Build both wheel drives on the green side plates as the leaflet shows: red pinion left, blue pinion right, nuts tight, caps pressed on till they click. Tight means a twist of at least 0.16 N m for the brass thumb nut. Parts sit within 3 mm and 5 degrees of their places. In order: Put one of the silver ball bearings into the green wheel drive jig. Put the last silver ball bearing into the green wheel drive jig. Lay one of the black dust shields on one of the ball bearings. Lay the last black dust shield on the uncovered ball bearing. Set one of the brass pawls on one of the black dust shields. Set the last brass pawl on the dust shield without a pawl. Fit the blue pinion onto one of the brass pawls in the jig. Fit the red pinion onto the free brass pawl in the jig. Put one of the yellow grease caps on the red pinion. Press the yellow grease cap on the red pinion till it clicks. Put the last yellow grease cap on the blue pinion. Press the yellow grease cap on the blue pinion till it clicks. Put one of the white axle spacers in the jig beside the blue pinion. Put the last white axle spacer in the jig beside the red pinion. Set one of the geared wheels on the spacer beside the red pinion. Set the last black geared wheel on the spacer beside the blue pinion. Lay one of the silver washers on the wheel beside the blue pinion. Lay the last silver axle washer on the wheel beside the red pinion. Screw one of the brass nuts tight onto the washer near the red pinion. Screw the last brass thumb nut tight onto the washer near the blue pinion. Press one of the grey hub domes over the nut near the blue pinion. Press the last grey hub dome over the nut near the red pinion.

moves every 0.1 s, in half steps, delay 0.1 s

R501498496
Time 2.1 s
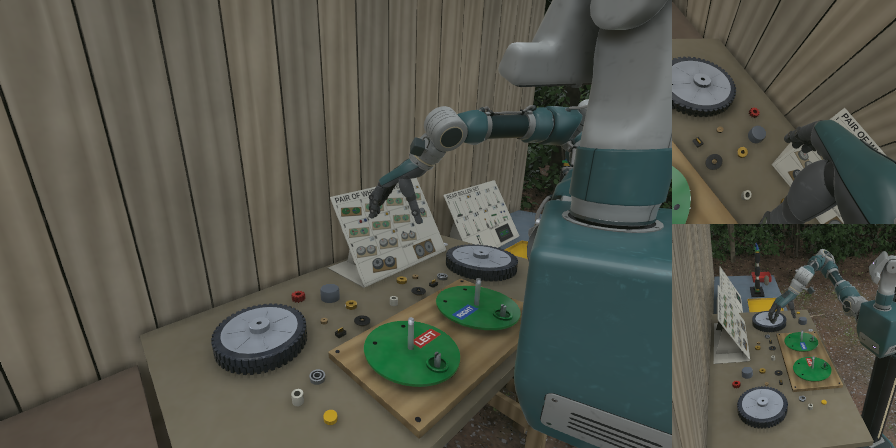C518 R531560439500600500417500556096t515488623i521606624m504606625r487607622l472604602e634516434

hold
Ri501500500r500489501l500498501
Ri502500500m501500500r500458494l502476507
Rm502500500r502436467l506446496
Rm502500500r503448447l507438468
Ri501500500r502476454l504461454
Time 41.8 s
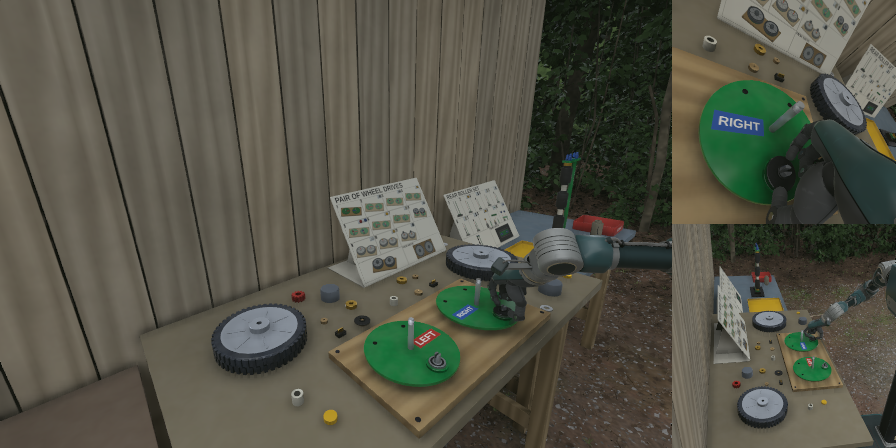C518 R591617423499600500486500599022t516521607i517572608m506545562r490543556l478542551e677566376

R499504496t500498500i500501500
Rt500497500i500502500
Rt500496500i500503500
R500498498t499494502i499506500m500500502r500499501l500499501
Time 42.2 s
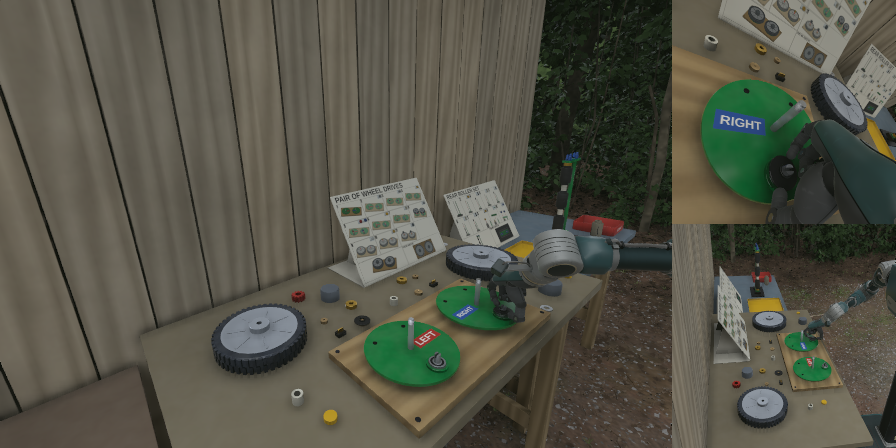C518 R591618422499600500486499599024t515520607i516574608m506545562r490543556l478542551e677566376

R500484498t499490509i498513509m500499506r500499502l500500503
R500466500500498500500t499490512i499509511m500498507r500499505l500499504
R494440499500490500500m500499508r500499504l501497504e512468530
R486420500500480500500i501501504m500500506r500499507l501498505
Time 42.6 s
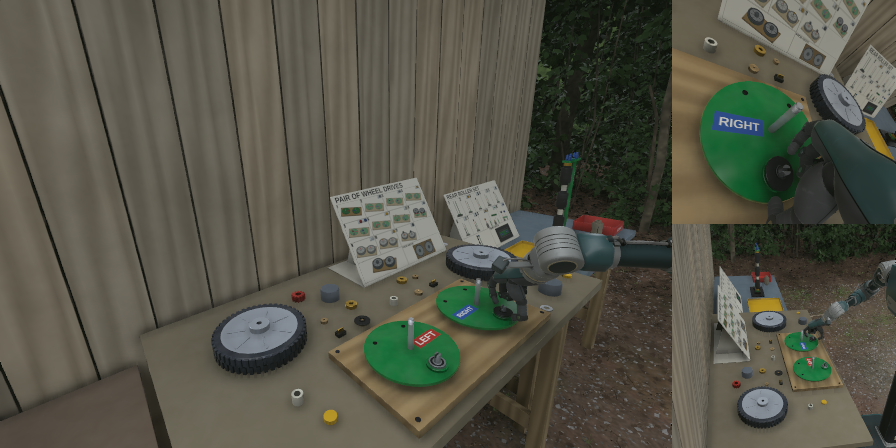C518 R591614422499600500485500599041t514509617i515586618m506543568r490542559l478541554e678564379

R471408502500470500500i500501502
R457410504500464500500t501500501m500500502r500499505
R439420506500460500500m500500501r500500502l500500502
R422434508500460500500m500500501
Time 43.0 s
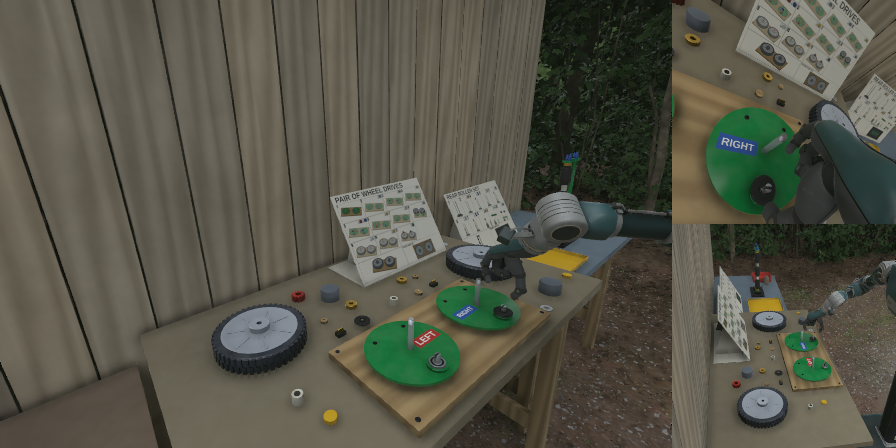C518 R585596423499600500465499594043t515507619i515587620m506543573r490540565l479539558e676558388

R410450510500460500500
R404464511500460500500
R400478511500460502500
R398490510500460502500
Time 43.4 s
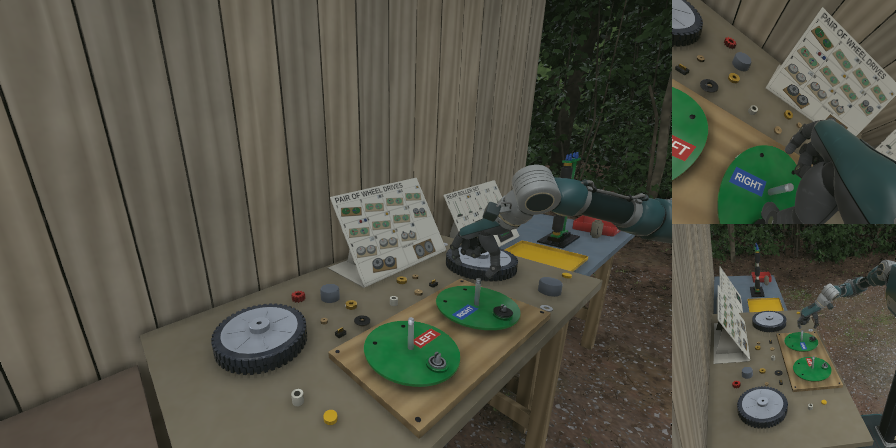C518 R570588425500600500443500582043t515507620i515587621m506543574r490541566l478539560e665561396

R398500510500460502500
R400508511502460500500
R400518511502460502500
R402526511502460502500
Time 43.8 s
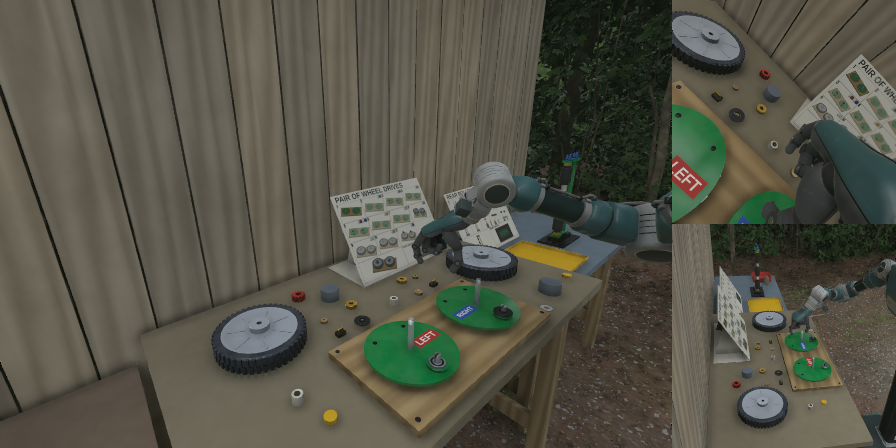C518 R547587428500600501420500560043t515507620i515587621m506543574r490541566l478539560e643565403

R404534511500462502500
R408540510500462500500
R412548508500460500500
R416556509502460502500
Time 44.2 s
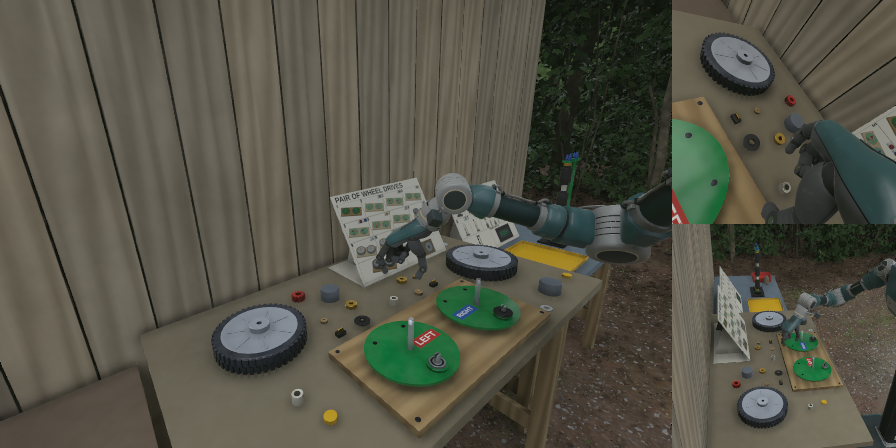C518 R530593430500600500408500539043t515507620i515587621m506543574r490541566l478539560e632566406

R422566510502460502500
R432574507500462502500
R447580505500462502500
R463580503502462502500
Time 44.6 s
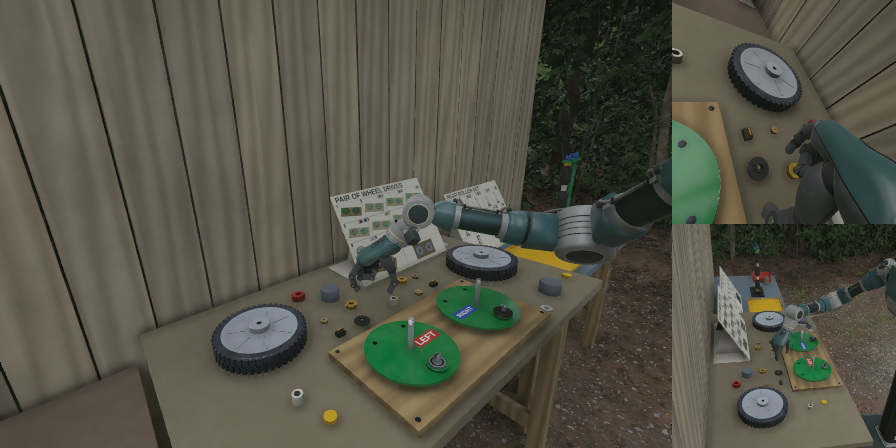C518 R514605432500600500401500512043t515507620i515587621m506543574r490541566l478539560e617565406

R480564501502466500500
R492544499502472500500
R498522498500484500500
hold
